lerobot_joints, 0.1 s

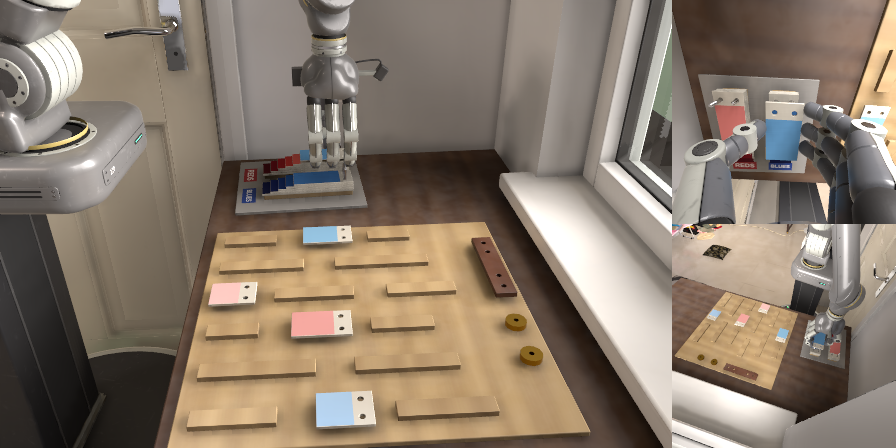R joints 4 25 32 117 -32 51 109, 488 180 96, -1 -1 -100, 12 -99 1, 46, tips 0 -36 176, 30 34 178, 0 33 178, -30 33 178. Torso joints 652. Camera 549 -877 548, -5 86 -50, 100 4 -2
{"j1.pos": 4.3, "j2.pos": 24.6, "j3.pos": 31.6, "j4.pos": 117.5, "j5.pos": -32.0, "j6.pos": 50.6, "j7.pos": 108.7, "grip.pos": 30, "thumb_x.pos": 0.0, "thumb_y.pos": -36.2, "thumb_z.pos": 175.6, "index_x.pos": 30.3, "index_y.pos": 33.8, "index_z.pos": 177.8, "middle_x.pos": 0.0, "middle_y.pos": 33.4, "middle_z.pos": 178.0, "ring_x.pos": -30.3, "ring_y.pos": 33.4, "ring_z.pos": 177.9, "t1.pos": 652.1}

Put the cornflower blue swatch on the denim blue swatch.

{"j1.pos": 4.5, "j2.pos": 24.5, "j3.pos": 31.7, "j4.pos": 117.7, "j5.pos": -31.8, "j6.pos": 49.9, "j7.pos": 108.8, "grip.pos": 21, "thumb_x.pos": 0.0, "thumb_y.pos": -31.5, "thumb_z.pos": 174.7, "index_x.pos": 30.3, "index_y.pos": 32.1, "index_z.pos": 177.0, "middle_x.pos": 0.0, "middle_y.pos": 30.7, "middle_z.pos": 177.6, "ring_x.pos": -30.3, "ring_y.pos": 31.4, "ring_z.pos": 177.1, "t1.pos": 652.2}
